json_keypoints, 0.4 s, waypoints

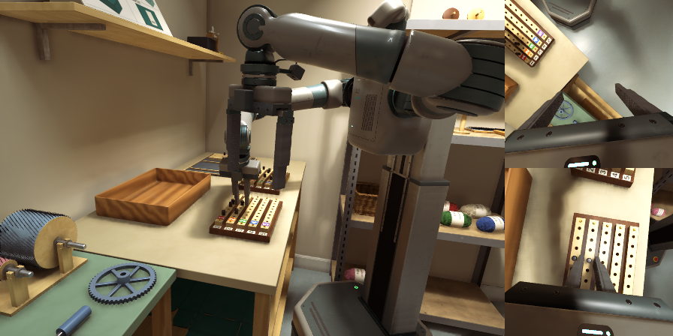R 561 30 836, -13 -32 -94, -93 38 0, 25. L 603 460 1065, 0 -1 -100, -50 87 0, 128. Base. Camera 708 1022 1229, -17 -95 -26, -99 16 5
{"right": {"points": [576.7, 67.8, 948.5, 581.7, 21.1, 835.8, 540.1, 38.1, 835.8]}, "left": {"points": [603.5, 460.3, 1185.1, 566.3, 523.6, 1064.8, 640.5, 395.6, 1065.4]}, "base": [0.0, 0.0, 0.000]}

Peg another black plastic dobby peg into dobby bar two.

{"right": {"points": [576.0, 63.4, 976.4, 581.2, 16.8, 863.7, 539.6, 33.8, 863.7]}, "left": {"points": [602.5, 459.3, 1185.4, 566.8, 523.5, 1065.0, 639.6, 394.6, 1065.7]}, "base": [0.0, 0.4, 0.000]}
